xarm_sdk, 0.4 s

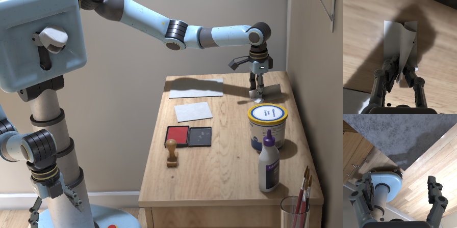R 513 -241 -14, -2 0 -100, 0 -100 0, 104. L 468 599 11, -1 0 -100, 86 -50 -1, 3. Camera 1514 -591 807, -70 53 -47, 64 76 -9
right.set_servo_cartesian([512.7, -241.4, -13.8, 179.8, 1.0, 0.0])
right.set_gripper_position(850)
left.set_servo_cartesian([467.6, 598.9, 11.2, -179.5, 0.4, 59.8])
left.set_gripper_position(25)

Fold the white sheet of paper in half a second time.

right.set_servo_cartesian([513.0, -241.1, -13.9, 179.8, 1.1, 0.0])
left.set_servo_cartesian([467.0, 598.2, 14.8, -179.5, 0.5, 59.8])
left.set_gripper_position(0)
